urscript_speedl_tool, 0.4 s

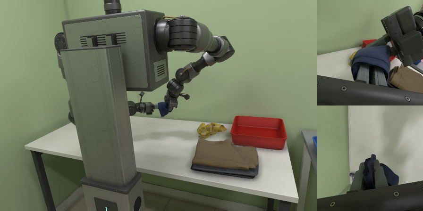R 36 431 1318, -17 77 62, 9 64 -76, 16. L 1 414 1301, 98 7 18, 18 -14 -97, 6. Base. Camera 636, -2 30 95, 100 8 0

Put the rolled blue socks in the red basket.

speedl(in_tool([0.000, 0.000, 0.000, 0.00, 0.00, 0.00]), a=5) # right
rq_move(233) # right
speedl(in_tool([-0.002, 0.000, -0.022, 0.00, 0.00, 0.00]), a=5) # left
rq_move(237) # left
set_base([0.000, 0.000, 0.000])
